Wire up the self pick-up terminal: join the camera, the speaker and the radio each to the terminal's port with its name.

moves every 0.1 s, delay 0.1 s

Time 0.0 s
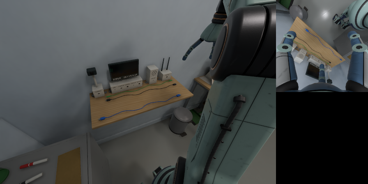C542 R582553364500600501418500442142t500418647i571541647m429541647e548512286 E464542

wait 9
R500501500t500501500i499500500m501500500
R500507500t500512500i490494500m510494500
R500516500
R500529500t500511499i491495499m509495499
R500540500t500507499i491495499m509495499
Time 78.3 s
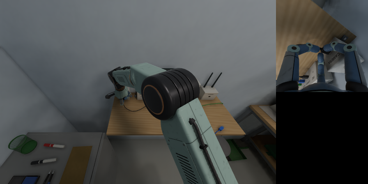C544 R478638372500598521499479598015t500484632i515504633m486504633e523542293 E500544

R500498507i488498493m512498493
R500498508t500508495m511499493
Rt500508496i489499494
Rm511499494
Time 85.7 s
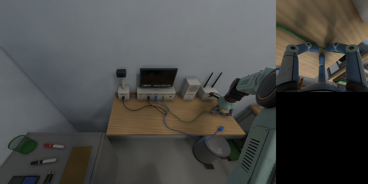C544 R642647351510599509598488516021t500482632i516509633m483509633e591537288 E500544

R476502494
R476502495t500495504
R477501495
R477502494
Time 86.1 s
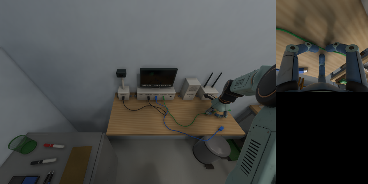C544 R631647348510599509598488516022t500482632i516509633m483509633e585532286 E500544

R476502494
R475502494
R476501495t500494504
R481498496
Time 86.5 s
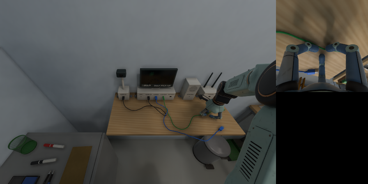C544 R621647346510599509598488516022t500482632i517509633m483509633e580528283 E500544

R485494497t500494504
R493487498
R501480501500499501500t500500499
R511476503499498503500t500504497
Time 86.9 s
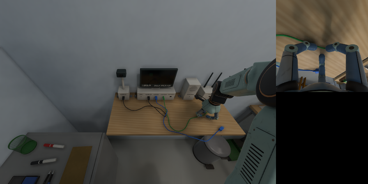C544 R615644344510599509598488516025t500476636i517509633m483509633e576525280 E500544

R520476505498497504500
R529480506497497506500
R533484507496496507500t500502499
R535484508496496507500
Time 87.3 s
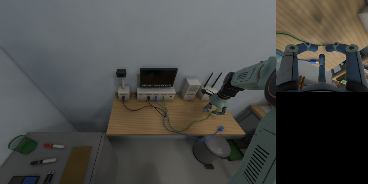C544 R623634346504600506598495520023t500480633i517509633m483509633e580526279 E500544

R535483508496496507500
R533482507496496506500
R531483507496496505500
R524487505497497504500
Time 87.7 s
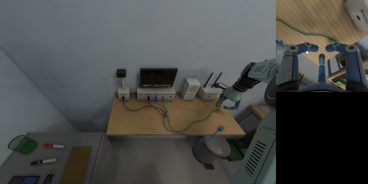C544 R637626349493600500596506526022t500481633i517509633m483509633e591534284 E500544

R517491504498498503500
R508496502
hold
R499500500500500500500
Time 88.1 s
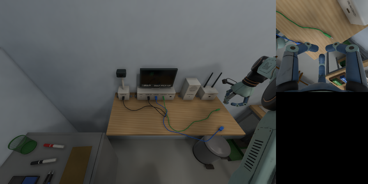C544 R645622350489599497595512529022t500481633i517509633m483509633e597541287 E500544

hold
hold
hold
R500505501
R499511502500499500500
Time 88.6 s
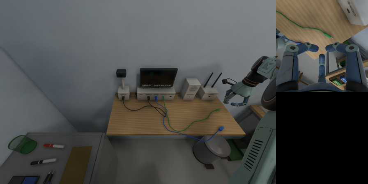C544 R645622350489599497595512529022t500481633i517509633m483509633e597540288 E500544

R497520504
R496527506500499500500
R495530507500499500500
R495530506500499500500
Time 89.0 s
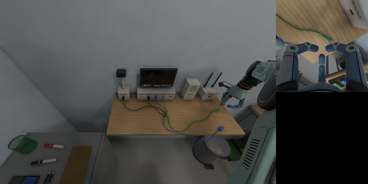C544 R644628352488599496595512530022t500481633i517509633m483509633e598543290 E500544

R497527505500499500500
R498523503
R499518502
R499514501
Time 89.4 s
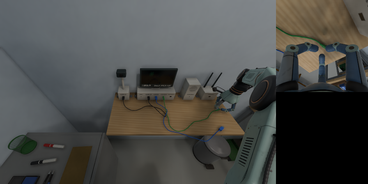C544 R642642354488599496594512532022t500481633i517509633m483509633e599548293 E500544

R500510500
R500506500
R500503500
hold
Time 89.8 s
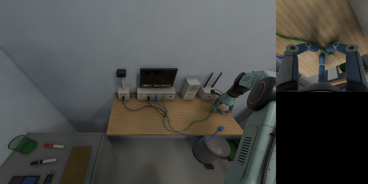C544 R642647354488599496594512532022t500481633i517509633m483509633e600550294 E500544

hold
Rt500505500i495497500m505497500
hold
hold
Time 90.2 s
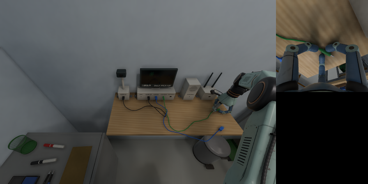C544 R642647354488599496594512532021t500482633i516509633m484509633e600550294 E500544

Rt500504500i496498500m504498500
Rt500501499i497498498m503499498
Rt500503498i495497497m505497497
Rt500503498i494497496m506497496
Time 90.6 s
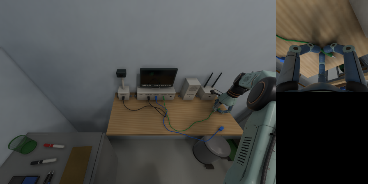C544 R642647354488599496594512532011t500487633i512507633m488506633e600550294 E500544

hold
hold
hold
R500497500
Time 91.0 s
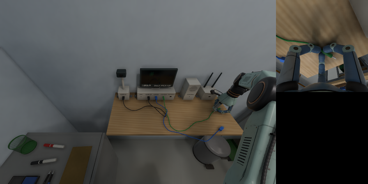C544 R642647354488599496594512532009t500488632i511505633m489506633e600550294 E500544

R500493500
R498487500500498500500
R495482500500496499500
R488479501501491499500
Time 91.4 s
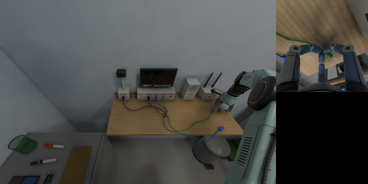C544 R642644354488599496594512533009t500488632i511505633m489506633e599549294 E500544

R481478501501485498500
R475481501502479497500
R470485502502475497500
R469491502502474497500
